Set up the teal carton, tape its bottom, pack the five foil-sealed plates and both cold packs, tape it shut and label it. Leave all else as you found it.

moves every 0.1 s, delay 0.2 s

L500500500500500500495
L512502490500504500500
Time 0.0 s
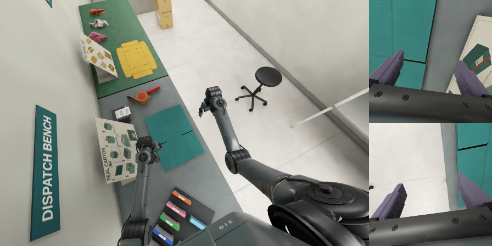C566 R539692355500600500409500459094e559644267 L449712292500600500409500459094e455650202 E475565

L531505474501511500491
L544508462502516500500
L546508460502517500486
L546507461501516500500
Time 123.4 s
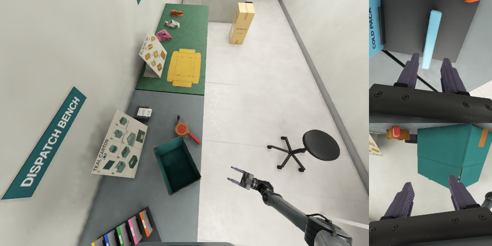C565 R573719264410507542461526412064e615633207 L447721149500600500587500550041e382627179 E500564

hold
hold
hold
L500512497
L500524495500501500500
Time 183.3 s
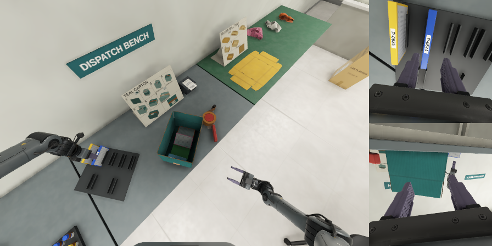C565 R573719264410507542461526412064e615633207 L355696286500600499598500480041e358576233 E500564

hold
hold
L501512499
L501524498
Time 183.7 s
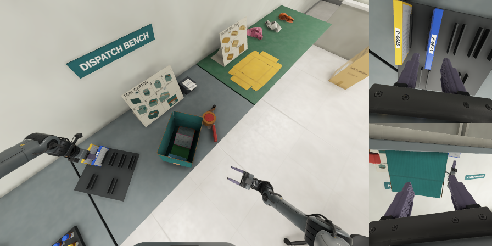C565 R573719264410507542461526412064e615633207 L355697287500600500598500480041e358576232 E500564

L501528499
L500525500
L499520500
L500515500501500500497
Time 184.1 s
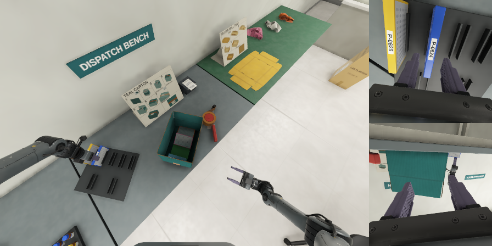C565 R573719264410507542461526412064e615633207 L355708286500600499598500480041e361581238 E500564

L500508500
hold
L499500500500500500497
hold
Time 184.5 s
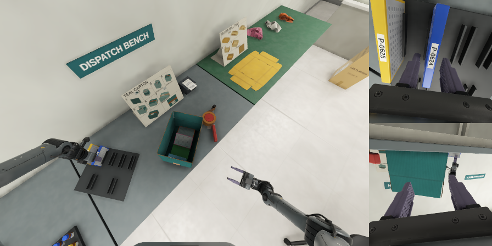C565 R573719264410507542461526412064e615633207 L355712286500600500598500480035e362583239 E500564

L500500500500500500497
hold
L500499500500500500497
hold
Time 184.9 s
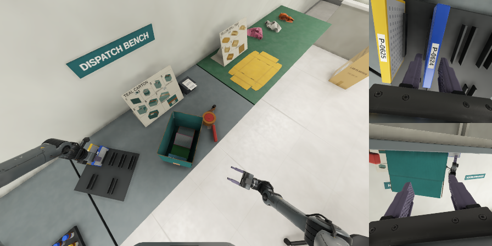C565 R573719264410507542461526412064e615633207 L355712286500600500598500480032e362583239 E500564

L500500500500500500497
hold
L500500500500500500497
hold
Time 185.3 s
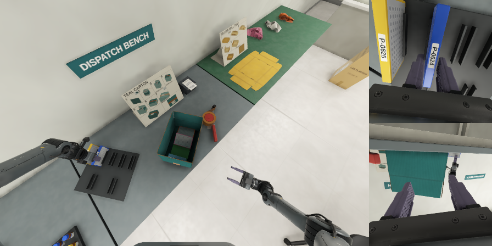C565 R573719264410507542461526412064e615633207 L355711286500600500598500480026e362583239 E500564

L500500500500500500497
hold
L500500500500500500497
hold
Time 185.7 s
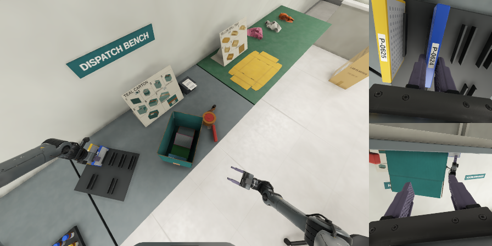C565 R573719264410507542461526412064e615633207 L355711286500600500598500480017e362583239 E500564

L500500500500500500497
hold
L500500500500500500497
hold
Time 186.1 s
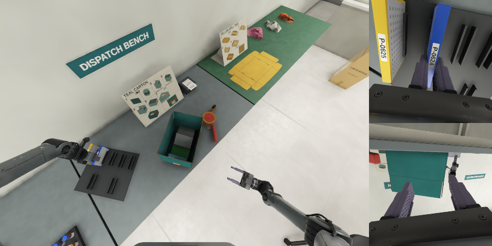C565 R573719264410507542461526412064e615633207 L355711286500600500598500480015e362583239 E500564

hold
L500498500
L500490500
L500477501
L503460500499501499500
L508446499498502498500
L518444499498502498500
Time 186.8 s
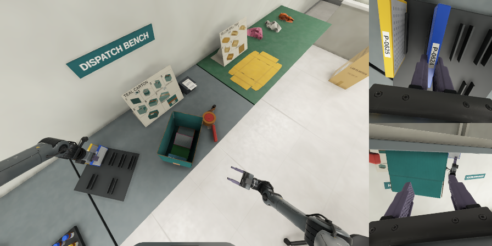C565 R573719264410507542461526412064e615633207 L356704286500600500598500480015e359578234 E500564

L529449501499503498500
L542462504499509498500
L553473506499516498500
L559480508500522497500
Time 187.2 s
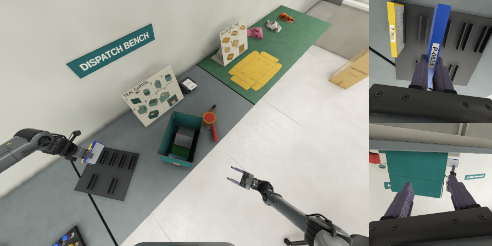C565 R573719264410507542461526412064e615633207 L368679286503600498596496472015e356572226 E500564

L559483508500525497500
L558483509501525498500
L558482510502525498500e510494528
L558481510502525497500e512492531
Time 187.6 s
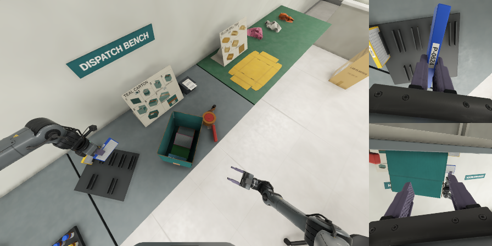C565 R573719264410507542461526412064e615633207 L391672289505600497582494444015e358570234 E500564

L557480510502524498500e515492533
L557479510503524499500e519493534
L557478511503525499500e522491536
L556478511503525499500e527489537
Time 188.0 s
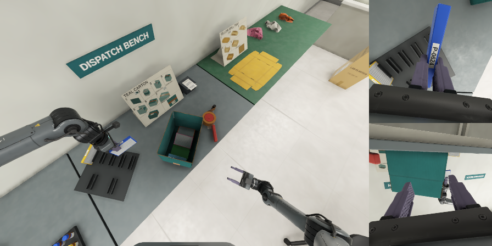C565 R573719264410507542461526412064e615633207 L417663294507600498555495417015e365567248 E500564

L555477511503525499500e530488536
L555478511503526500500e536478537
L556479511503526501500e544475538
L557484512502527502500e549481537
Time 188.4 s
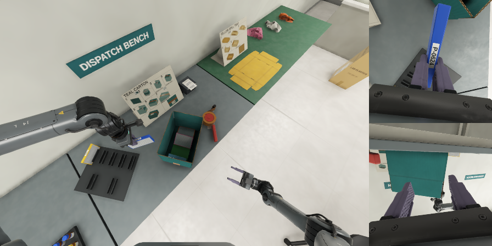C565 R573719263410507542461526412064e615633207 L445652299507600501514500401015e379560265 E500564

L558489512501526502500e553488534
L559493512501518501500e555497530
L558499511501510502500e555504526
L552513510500505502500
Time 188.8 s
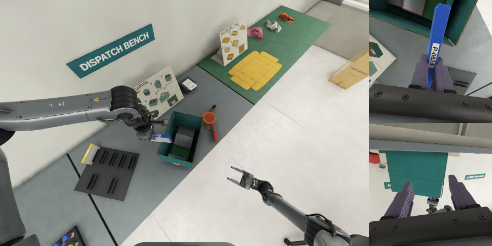C565 R573719264410507542461526412064e615633207 L471647304504600501478502402015e402554280 E500564

L542529508499502502500
L522545505500501502500
L504556502500501502500
L497561500
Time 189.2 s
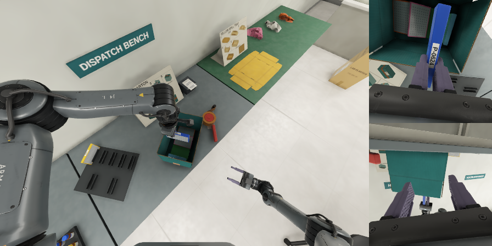C565 R573719264410507542461526412064e615633207 L489658307501600500472500404015e423562287 E500564

L498562500
L498561500
L498561500
L498562500
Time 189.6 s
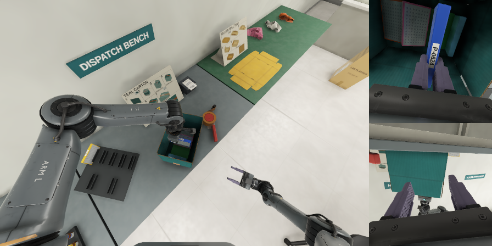C565 R573719264410507542461526412064e615633207 L488682307500600499472499404015e429578288 E500564

L499558500
L499539500
L499519500
L498514499500500500508
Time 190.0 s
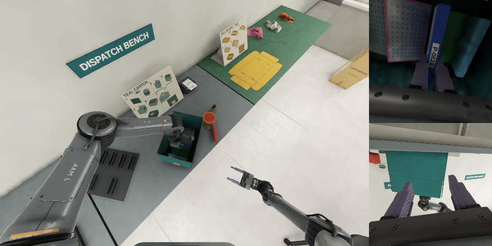C565 R573719264410507542461526412064e615633207 L488708307500600500472500404015e435592285 E500564

L498514498501500500510
L498514497501500500506
hold
hold
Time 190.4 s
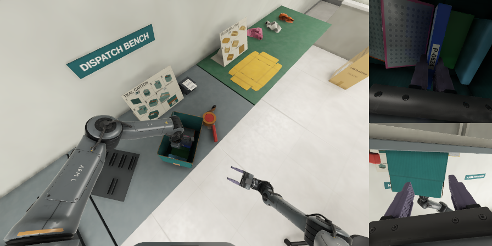C565 R573719264410507542461526412064e615633207 L489709308500600499472499404015e436593285 E500564

hold
hold
hold
hold
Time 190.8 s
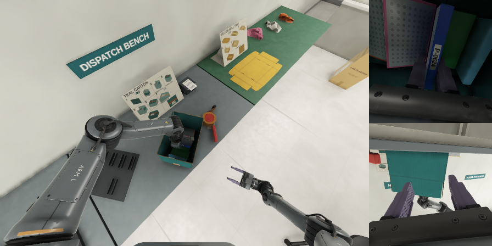C564 R573719264410507542461526412064e615633207 L488709309500600500472500404021e436593285 E500564

hold
hold
L500487493
L502461493
L504442501
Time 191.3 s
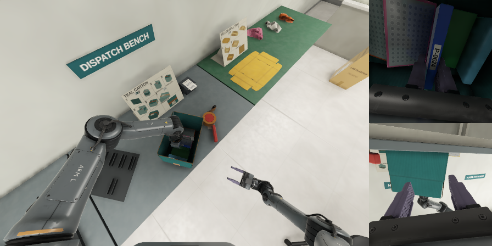C565 R573719264410507542461526412064e615633207 L488706307500600499472499404021e434591285 E500564

L505437503
L505437501
L501440500
L484449499e477465497
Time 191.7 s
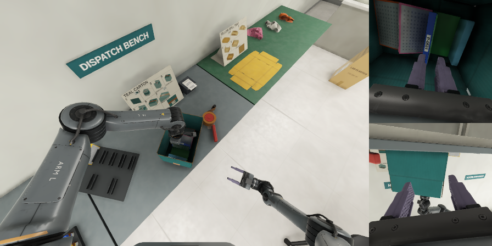C565 R573718264410507542461526412064e615632207 L490680307500600500472500404021e429576288 E500564

L465462496e464471493
L449478493500498500500
L442492492500495500503
L440500492499489500500
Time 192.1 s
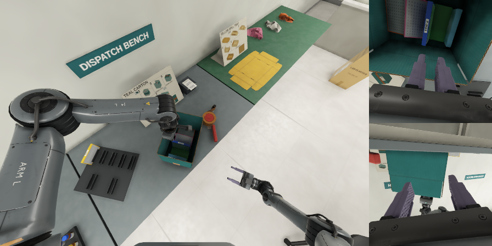C565 R573718264410507542461526412064e616632207 L474663306500600501474501403021e413563285 E500564

L440504493499482500506
L440509493500477501500
L441513492500476501503
L442515492500476500500e461504469
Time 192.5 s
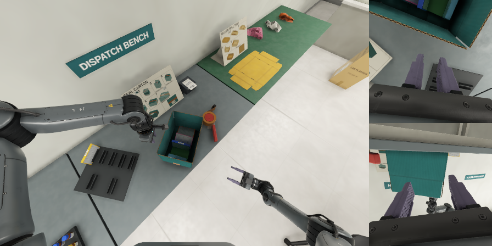C565 R573718264410507542461526412064e616632207 L447665303500600500503500400030e390564274 E500564

L442516492500476500503e464505467
L442516493500477500500e467508466
L442517492500477500503e470508465
L442517493500476500500
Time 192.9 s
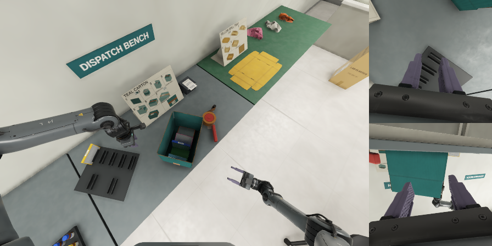C565 R573719264410507542461526412064e615633207 L424672300500600500534500406033e374568260 E500564

L442517493500476500503
L442516493500476500500
L443516493500476500503
L443516492500477501500
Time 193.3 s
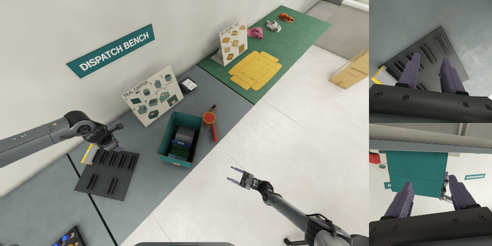C565 R573719264410507542461526412064e615633207 L398679297501600500566500425039e363571245 E500564

L442516493500477501500
L442517493500476500500
L443517493501477500500e495504489
L443516493501478501500e498502494
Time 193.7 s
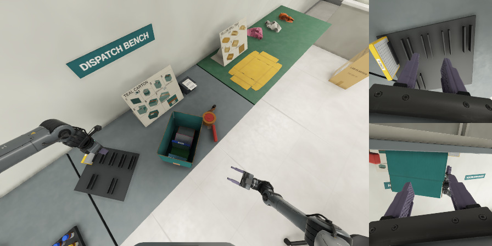C565 R573719264410507542461526412064e615633207 L369688293501600500591499458042e359574236 E500564

L443515493500481500500
L442516493500489500500
L446516493
L467509496
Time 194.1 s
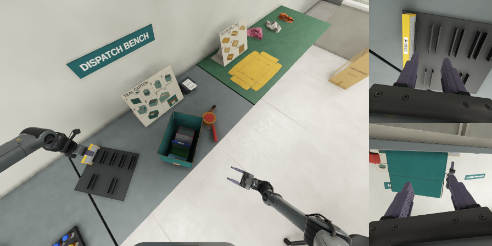C565 R573719264410507542461526412064e614633207 L347694291501600500598499479042e359577235 E500564

L490502499
L500500501
hold
L501502500500499500500
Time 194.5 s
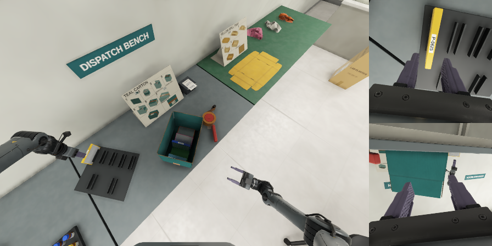C565 R573719264410507542461526412064e615633207 L338697290500600500598500479042e360578236 E500564

L501512500
L501522500
L501527500
L500526500
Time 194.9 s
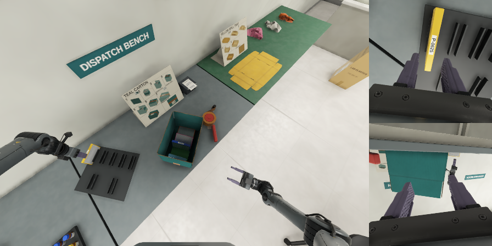C565 R573719264410507542461526412064e615633207 L338702290500600500598500480042e361581239 E500564

L499521500
L500514500500500501497
L500507500
L500502500
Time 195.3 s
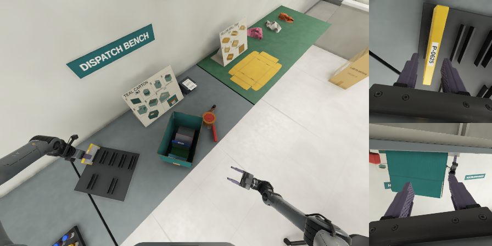C565 R573719264410507542461526412064e615633207 L338712290500600500598500480042e365588243 E500564

hold
L500500500500500500497
hold
L500500500500500500497
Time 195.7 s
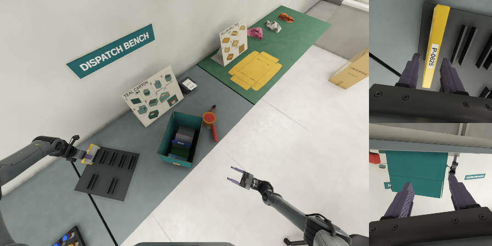C565 R573719264410507542461526412064e615633207 L338712290500600500598500480036e365588243 E500564

hold
L500500500500500500497
hold
L500500500500500500497
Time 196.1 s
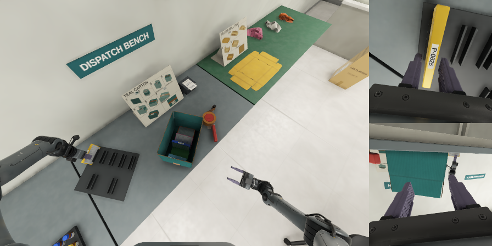C565 R573719264410507542461526412064e615633207 L338712290500600500598500480030e365588243 E500564

hold
L500500500500500500497
hold
L500500500500500500497
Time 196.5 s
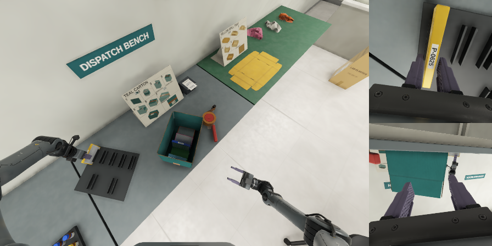C565 R573719264410507542461526412064e615633207 L338712290500600500598500480024e365588243 E500564

hold
L500500500500500500497
hold
L500500500500500500497
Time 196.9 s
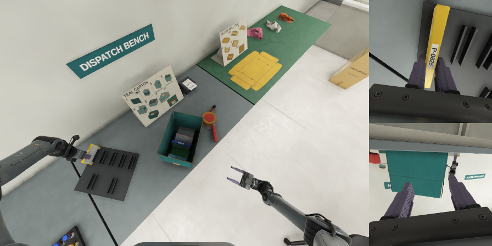C565 R573719264410507542461526412064e615633207 L338712290500600500598500480018e365588243 E500564

hold
L500500500500500500497
hold
L500498500
L500489500
L500477501
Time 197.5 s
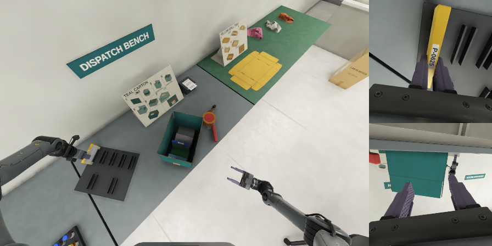C565 R573719264410507542461526412064e615633207 L338711289500600500598500480015e365588243 E500564

L500460502501503499500
L503446503502506498500
L511442503501507497500
L521447504501508497500
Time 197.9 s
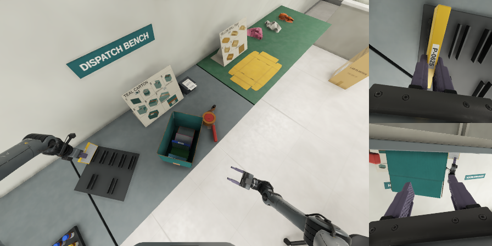C565 R573719264410507542461526412064e615633207 L339698290500600501597500477015e359578235 E500564

L537459507501512498500
L550472507501516499500
L558482508501521499500
Re500501500 L559486507501525499500e502493507
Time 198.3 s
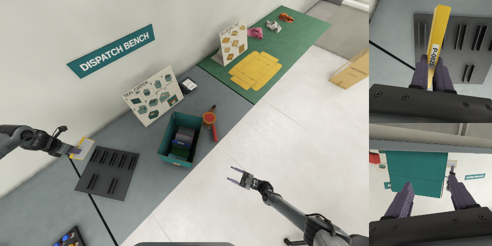C565 R573719264410507542461526412064e615633207 L351677292503600503592498462015e356571226 E500564

L559487507501526500500
L559487507501525500500
L560488505500524501500
L560487505500523501500
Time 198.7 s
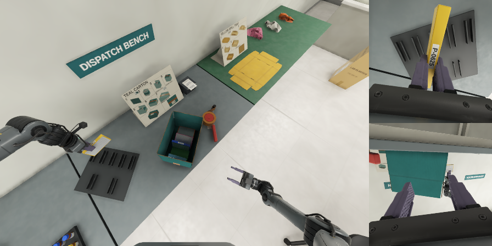C565 R573719264410507542461526412064e615633207 L377670295504600503572499431015e357568230 E500564

L559486506500521501500e514492531
L558486505499520501500e516490535
L558486505499520501500e521491538
L558485505499520501500e526491540
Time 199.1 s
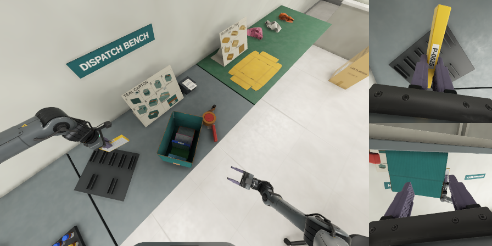C565 R573719264410507542461526412064e615633207 L407664297503600502541500409015e363565244 E500564

L558484504499520501500e528489539
L558483505499521501500
L558483505499521501500
L559484505500521501500e544480537
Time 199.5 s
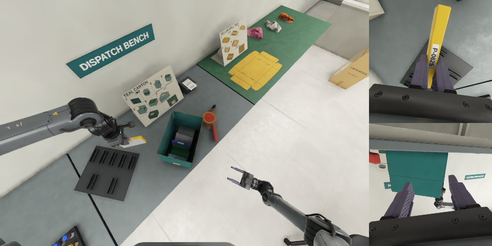C565 R573719264410507542461526412064e615633207 L430658299501600500514500401015e376560262 E500564

L559487505500520500500e548478534
L558490505499518500500e549486530
L559492505499512500500e551494527
L560495506500505500500e550497523
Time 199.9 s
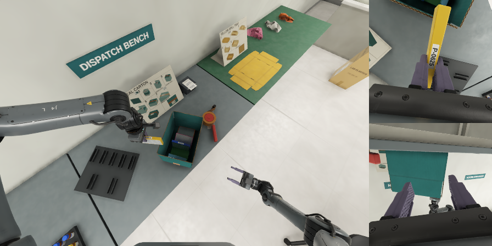C565 R573719264410507542461526412064e615633207 L456651301500600499483499402015e397553277 E500564

L556505505501502500500
L549519504501502499500
L531537501
L511552498501501499500
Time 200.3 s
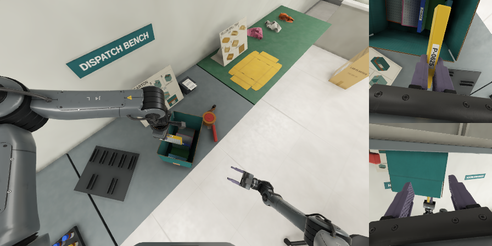C565 R573719264410507542461526412064e615633207 L481652303499600499474499404015e419555286 E500564

L500560494e506541503
L496561492e505543501
L496561493500500500500
L497561495
